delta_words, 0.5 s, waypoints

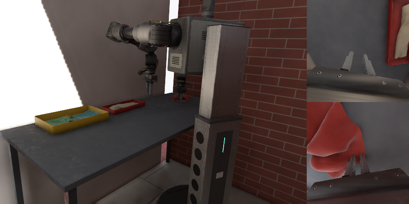R 251 434 1816, 0 100 0, 42 0 -91, 14. L -13 287 1383, 0 100 0, -50 0 87, 28. Base. Camera 448, 1 25 97, 100 -4 0

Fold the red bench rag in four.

R left 14 down 3 near 25 tipaway 0 close 2 L right 0 B500500500
